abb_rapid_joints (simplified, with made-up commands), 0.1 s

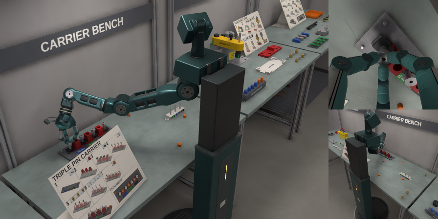R joints -38 65 43 37 -92 116, 515 427 87, 0 0 -100, 32 -95 0, 15, tips 0 -16 152, 14 8 152, -13 8 153. Torso joints 630. Base. Camera -882 1165 1174, 59 -62 -52, -73 -69 -1
MoveAbsJ [-38.2,64.6,43.4,37.3,-92.0,116.1], v10, fine, tool0;
g_MoveTo 14.6;
Set_thumb [0.0,-15.7,152.2];
Set_index [13.7,7.9,152.2];
Set_middle [-13.2,7.6,152.6];
Set_torso [629.9];
Set_base [0.0,0.0,0.0];

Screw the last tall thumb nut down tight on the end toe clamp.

MoveAbsJ [-37.8,71.1,27.7,39.5,-92.1,101.4], v800, fine, tool0;
g_MoveTo 14.3;
Set_thumb [0.0,-15.0,152.0];
Set_index [14.1,8.6,152.7];
Set_middle [-13.5,7.8,152.1];
Set_base [-0.1,0.0,0.0];
